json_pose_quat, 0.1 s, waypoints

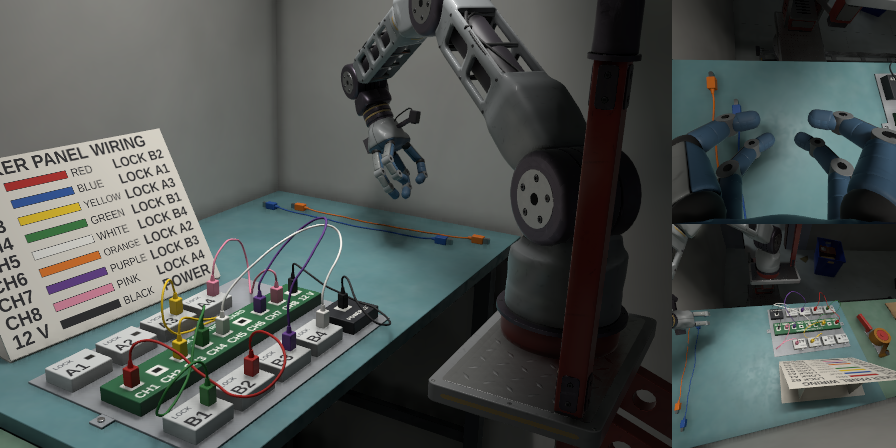R 711 -362 120, -55 22 -81, 10 97 20, 46, tips 18 -30 130, 18 31 129, -18 20 146, -18 -19 146. Base. Camera 50 986 533, 50 -81 -31, -85 -53 1
{"arm": {"position": [0.711, -0.362, 0.120], "rotation": [0.289, -0.017, -0.951, -0.111], "gripper": 0.046, "thumb": [0.018, -0.030, 0.130], "index": [0.018, 0.031, 0.129], "middle": [-0.018, 0.020, 0.146], "ring": [-0.018, -0.019, 0.146]}, "base": [0.000, 0.000, 0.000]}

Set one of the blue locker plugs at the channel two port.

{"arm": {"position": [0.699, -0.416, 0.081], "rotation": [0.473, 0.014, -0.881, -0.007], "middle": [-0.018, 0.021, 0.147]}, "base": [0.000, 0.000, -0.001]}
